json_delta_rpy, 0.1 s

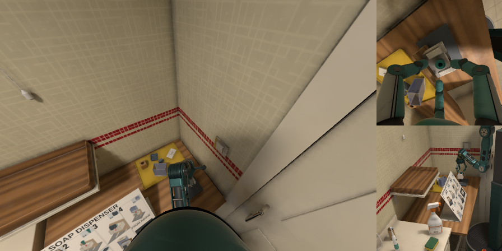R 405 3 161, 2 -2 -100, -88 47 -3, 54, tips 0 -35 153, 30 18 152, -30 17 152. Base. Camera 111 -1 888, 70 -1 -71, -2 -100 0

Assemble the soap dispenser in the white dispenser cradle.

{"arm": {"position": {"x": 10.1, "y": 10.3, "z": 4.0}, "rotation": {"roll": -0.2, "pitch": 0.6, "yaw": 0.7}, "grip": 0.37}}
